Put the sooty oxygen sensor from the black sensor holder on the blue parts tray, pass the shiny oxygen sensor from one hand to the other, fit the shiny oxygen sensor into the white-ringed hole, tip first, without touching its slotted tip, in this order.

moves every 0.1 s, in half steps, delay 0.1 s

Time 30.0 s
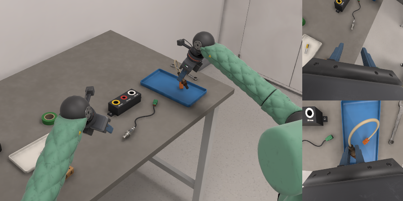C536 R546765651466593517544500590016e650745554 L475741538528578556591497459054e438742387

L536544584484506513500
R502494494 L538546585482506512500
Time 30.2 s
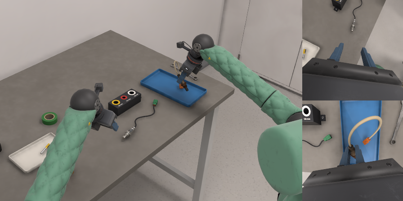C536 R546766651467593517544500590016e651746554 L479746547526583550590498457054e442738397

L535546582482506512500
L535548577485504511500e579478606
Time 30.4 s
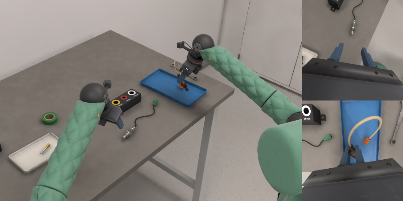C536 R546766651467593517544500590016e651745554 L483751557524587544589498455054e447734408

L533554572487504510500
L528562557491502507500
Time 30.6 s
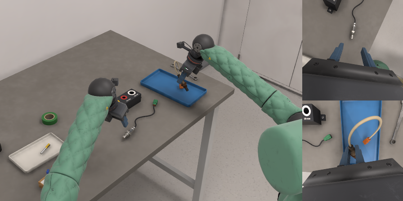C536 R546766651466593517544500590016e651745554 L486757565521590538588499453054e454731418

L521558543495502507500
L513548525
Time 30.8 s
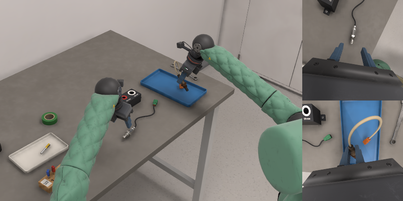C536 R546767651466593517544500590016e651745554 L489764571519592535588499452054e461730425

L508530512
L505514504
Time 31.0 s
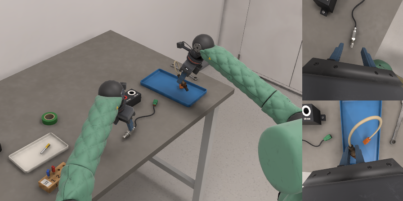C536 R546766651466593517544500590016e651745554 L490769574519592534588500452054e464731429

hold
R501496498
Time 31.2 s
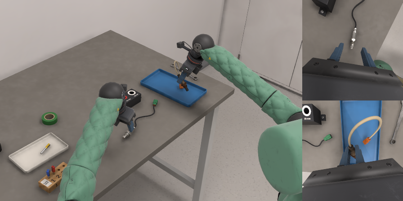C536 R546766651466593517544500590016e651745554 L490770575518592535588500452054e465732429

hold
hold
hold
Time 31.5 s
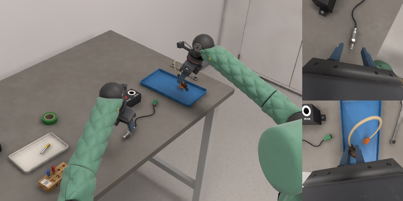C536 R546766651466593517544500590016e651745554 L490770575518592535588501452054e466732429

hold
R502494496 L500494494
hold
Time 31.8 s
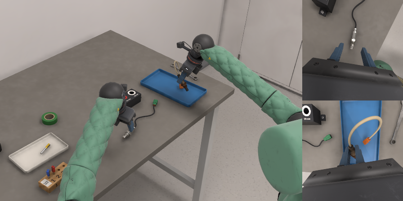C536 R546766651466593517544500590016e651745554 L490770575518592535588501452054e466732429

L500494494
hold
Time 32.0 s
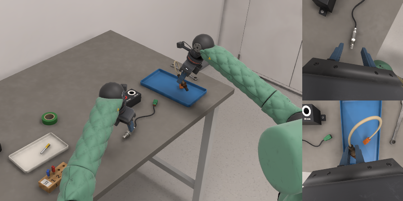C536 R546766651466593517544500590016e651745554 L490770574518592535588501452054e465732429

hold
R503510499
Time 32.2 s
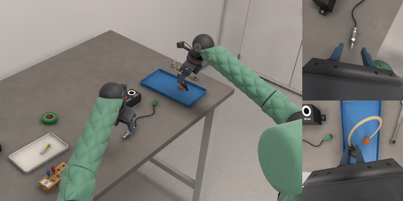C536 R546766651466593517544500590016e651745554 L490770574518592535588501452054e465732429

R503522499
R503530499
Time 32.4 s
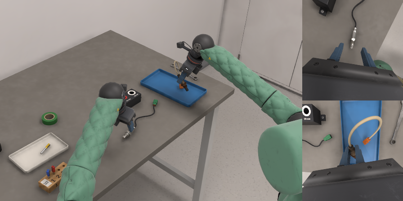C536 R546767651466593517544500590016e651746553 L490770574518592535588501452054e465732429

R503528499
R498526499
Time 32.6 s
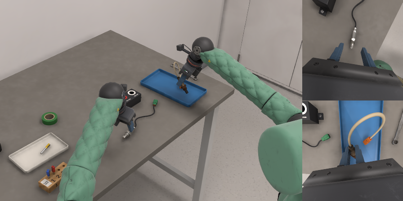C536 R546771652466593517544500590016e651747553 L490770574518592535588501452054e465732429

R493522501
R486518503
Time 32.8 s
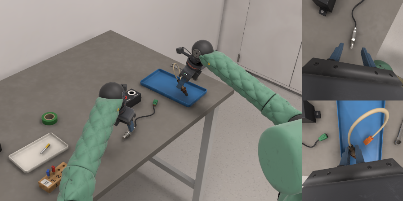C536 R546774652466593517544500590016e651748553 L490770574518592535588501452054e465732429

R483516504
R482522506e450522501
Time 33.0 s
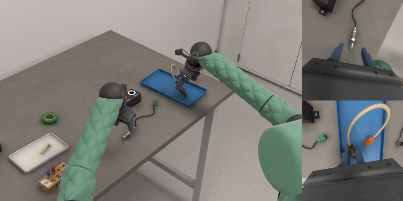C536 R544776652467593517544500590016e649748553 L490770574518592535588501452054e465732429

R484522506
R488520504
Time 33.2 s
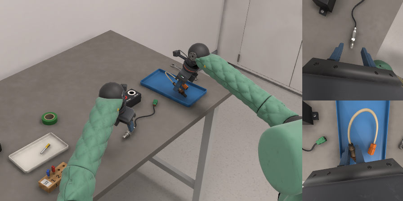C536 R542779653467593516544500590016e646750553 L490770574518592535588501452054e465732429

R491516501500500500518
R496508500
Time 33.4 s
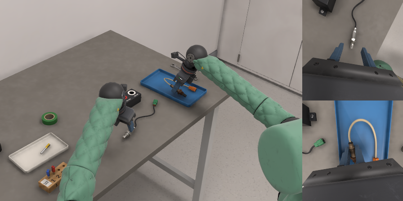C536 R541781654467593516544500590016e644751552 L490770574518592535588500452054e465732429

hold
hold
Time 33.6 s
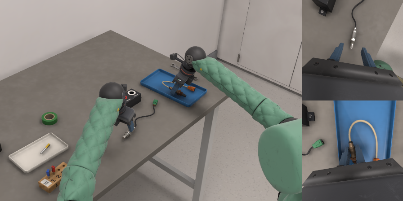C536 R540783654467593516544500590028e643752552 L490770574518592535588501452054e465732429

hold
hold
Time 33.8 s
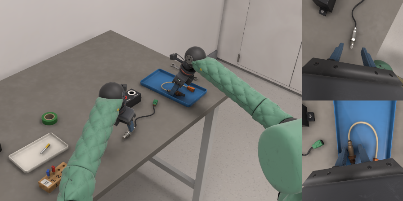C536 R540783654467593516544500590034e643752552 L490770574518592535588501452054e465732429

hold
hold
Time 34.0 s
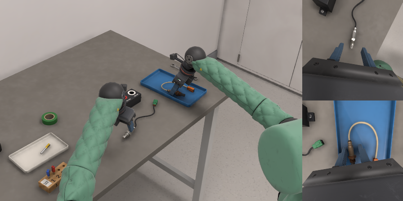C536 R540783654467593516544500590034e643752552 L490770574518592535588501452054e465732429

hold
R503494497
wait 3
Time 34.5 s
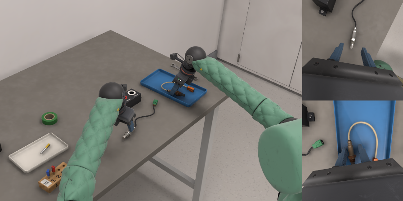C536 R540783654467593516544500590034e643752552 L490770574518592535588501452054e465732429

R506482496 L504506502500498500490
R512466492500500500511 L506518507
R520442489 L510532513500498500500
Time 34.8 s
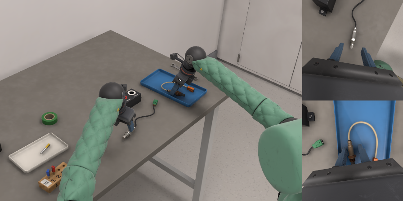C536 R540782654467593516544500590034e644751552 L490770574518592535588500453048e465732429

R523430486 L511538515500498500500
R523420486e503482508 L513538516
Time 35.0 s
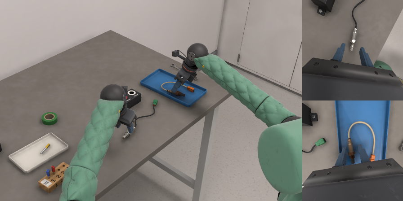C536 R542777654467593516544500590037e646749553 L491774576518592535588500453044e467733430

R521426487e497486507 L509534515500498500500
R515440489 L507530509
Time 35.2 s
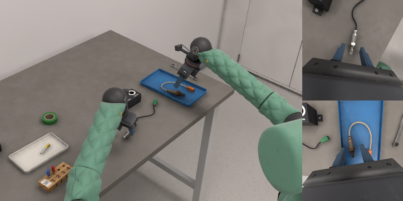C536 R545769652467593516544500590045e649746554 L493778578518592535589500454044e470734432

R512458492 L506522507
R507478494 L502510501
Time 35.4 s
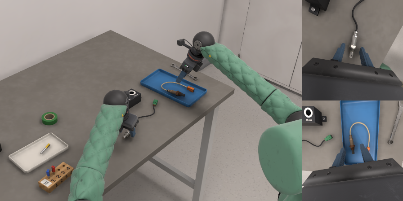C536 R546763652467593516544500590045e650744554 L493782580518592534589500454044e472735433

L503500499
hold
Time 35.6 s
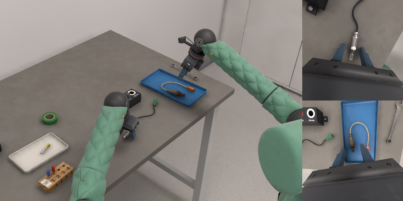C536 R547760651467593516544500590045e651743555 L494784580518592534589500454044e473736434

L501494498502500501460
L502496496502500501460
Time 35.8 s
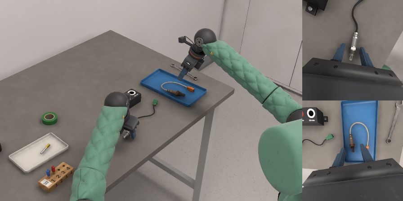C536 R547760651467593516544500590045e651743555 L494784580518592535589500454044e473736434

L500496496500500500460
L500496496500500500460
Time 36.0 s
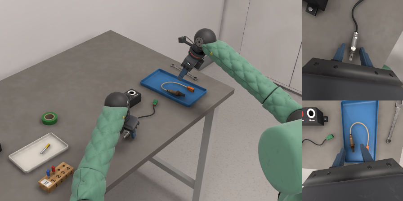C536 R547760651467593516544500590045e651743555 L494784580518592535589500454032e473736434

L501496498500500500475
hold
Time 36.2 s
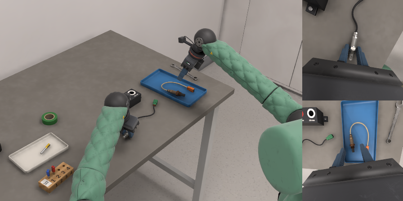C536 R547760651467593516544500590045e651743555 L494784580518592535589500454024e473736434

hold
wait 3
R494490489502494505500 L500480496
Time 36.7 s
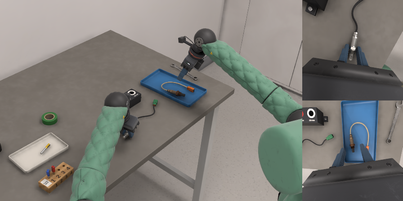C536 R547760651467593516544500590045e651743555 L494784580518592535589500454024e473736434

R486484481504488512500 L500462496
R477478471503480519500 L501440498503502497500
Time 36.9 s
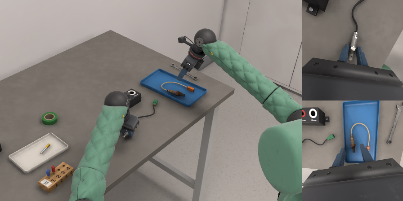C536 R546760650464592516542501591045e651743554 L493782580518592535589500454024e473736434

R469472465505474524500 L501426498509504495500
R461468458506470528500e483536489 L494414498516512492500e496490500
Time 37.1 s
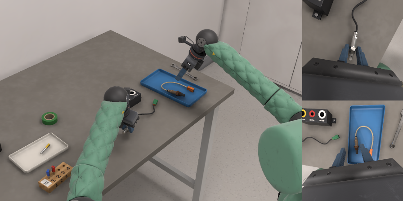C536 R543758647456589514534502594045e653745553 L494776580519591536588500453024e472733434

R455464451507466531500e478542486 L492408499525520487500
R454462449506462533500e473542487 L491418501532524481500
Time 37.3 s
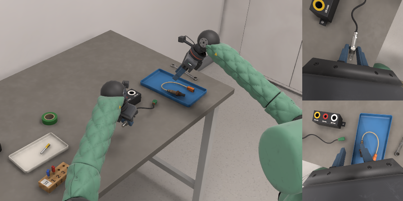C536 R539755643446583510523503597045e653747552 L493767580524588541586501449024e469732432

R454460449507462535500e466542488 L491426501534524480500
R454462449507462535500e460542488 L492434499537526479500
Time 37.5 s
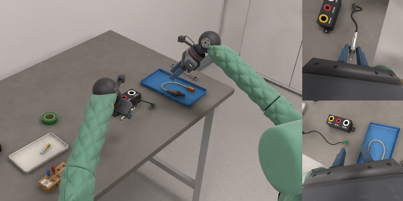C536 R534751638435576503509503600045e652751550 L492759581533581548581501442024e466734429

R455460447505460535500e453542489 L493438497537528479500
R455458447505460535500e443540491 L491440496539528479500
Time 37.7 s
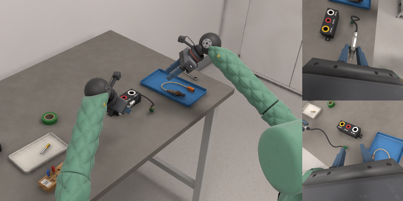C536 R529747632426567496495501600045e650756548 L491752581544571555575504434024e465737426

R457460447506462533500e440536493 L493442497537526479500
R459460446508462534500e437534491 L492442494537526479500
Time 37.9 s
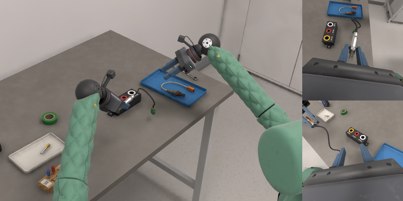C536 R524743627420558486480497598045e646760547 L490746581554560559569508428024e465741425

R462458445507462535500 L492442492537526479500
R460460445505462535500 L490440492536526480500
